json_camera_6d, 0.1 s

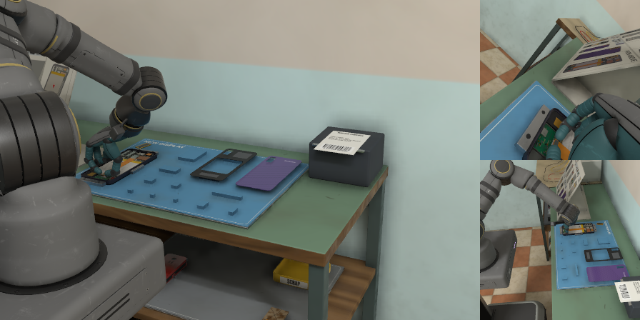R -270 32 1163, -3 94 34, -86 -19 46, 4, tips 15 27 91, 16 48 92, 5 38 52. Base. Camera 1278, -3 -93 -36
{"arm": {"position": [-0.270, 0.032, 1.163], "rotation": [-0.501, 0.284, -0.817, -0.865, -0.193, 0.464], "gripper": 0.004, "thumb": [0.015, 0.027, 0.091], "index": [0.016, 0.048, 0.092], "middle": [0.005, 0.038, 0.052]}, "base": [0.000, 0.000, 0.000]}

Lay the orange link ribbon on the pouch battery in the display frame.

{"arm": {"position": [-0.270, 0.032, 1.162], "rotation": [-0.501, 0.284, -0.817, -0.865, -0.193, 0.464], "gripper": 0.007, "thumb": [0.016, 0.024, 0.091], "index": [0.016, 0.050, 0.092], "middle": [0.005, 0.038, 0.052]}, "base": [0.000, 0.000, 0.000]}
